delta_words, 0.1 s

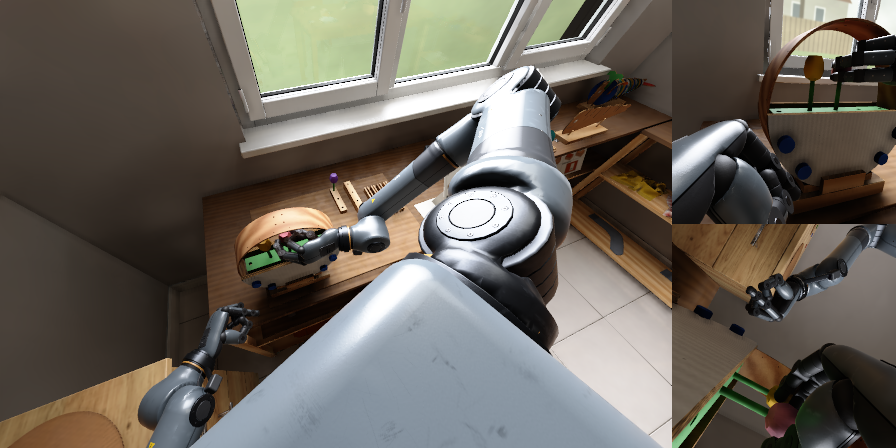R -126 503 298, -84 14 53, -54 -8 -84, 36, tips 17 21 124, 26 73 125, 6 73 124, -13 40 66. L -219 624 137, 58 70 42, 35 25 -90, 0, tips 24 -44 81, 24 -47 124, 6 -44 75, -13 -40 67. Base. Head -41 55. Camera 740, 0 82 57, 100 0 0

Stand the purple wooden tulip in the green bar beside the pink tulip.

R right 0 open 4t501498499i500502499m500502500r500500500 Lt501500500i500502500m500500500r500500500 B500500500 E501500
